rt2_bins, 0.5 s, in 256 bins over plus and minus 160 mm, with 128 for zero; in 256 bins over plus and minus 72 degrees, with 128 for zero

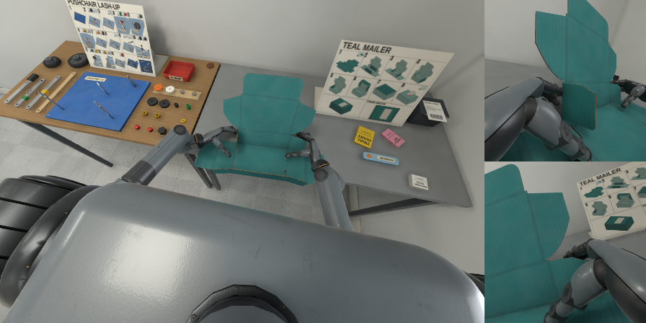R 509 -133 838, 36 78 -51, 93 -30 21, 96, tips 17 -10 123, 29 102 125, 6 103 125, -18 103 121. L 466 132 823, -7 -84 -53, -94 23 -25, 96, tips 25 8 124, 29 -109 122, 6 -99 125, -18 -107 121. Base. Head 12 66. Camera 107 14 1455, 40 9 -91, 21 -98 0

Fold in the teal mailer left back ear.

0 132 77 138 130 128 128 41 128 118 125 127 114 128 128 113 128 130 112 128 127 125 129 128 124 120 2 128 128 128 128 128 128 128 128 128 128 128 128 128 128 128 128 128
